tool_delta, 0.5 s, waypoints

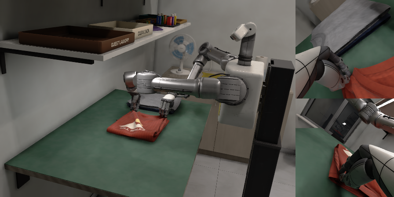R 152 685 1648, -21 88 -43, -39 -47 -79, 0, tips 18 48 133, 24 62 137, 6 57 134, -11 57 131. L -40 687 1729, -6 98 -20, -30 -21 -93, 0, tips 18 -49 132, 25 -60 135, 6 -59 135, -11 -58 131. Base. Camera 720, 2 33 94, 100 -6 0

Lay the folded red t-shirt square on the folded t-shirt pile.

R499497492500500500511t498488502i501503498m500508501r500509500 L501494494500500500512t497512503i500495500m500494500r500493500 B500500500
